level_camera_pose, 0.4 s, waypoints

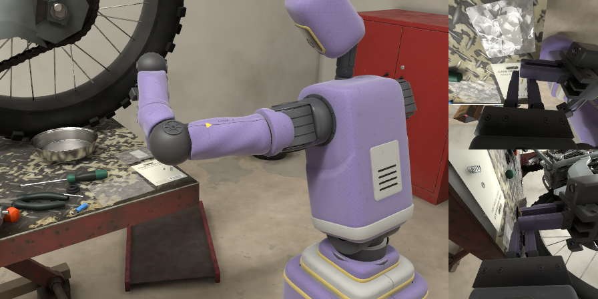R -153 413 984, -89 -1 -45, 0 -100 1, 5. L -150 405 966, 0 100 0, 90 0 44, 13. Camera 447, 1 39 92, 100 -2 0
R462603496411499455500400501005 L462601492500600500590500544013

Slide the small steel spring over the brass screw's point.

R462603496411499455500400501004 L463601490500600500590500544013
